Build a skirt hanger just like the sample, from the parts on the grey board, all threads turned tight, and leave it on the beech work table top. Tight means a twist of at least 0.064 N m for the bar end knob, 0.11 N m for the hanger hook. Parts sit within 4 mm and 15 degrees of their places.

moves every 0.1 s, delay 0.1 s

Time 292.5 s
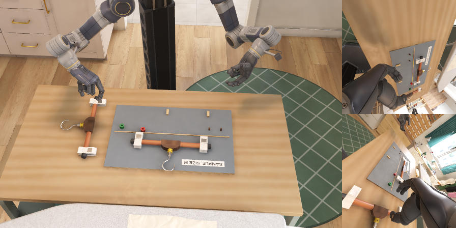C549 R417773516493596475597500476054t515512624i524581625m506581625r490541566l479539559e397763596 L560764532412503453491401509040t515481624i524425626m507425625r490460566l479461560e585781621

done
